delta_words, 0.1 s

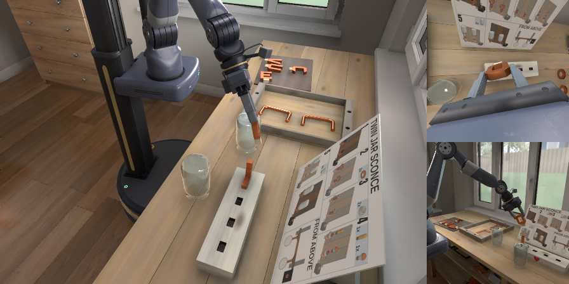R 100 445 611, 36 82 -45, -16 -42 -89, 53. Base. Camera 695, -1 66 75, 100 1 0

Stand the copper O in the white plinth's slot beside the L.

R right 0 tipaway 0 close 9 B495477500
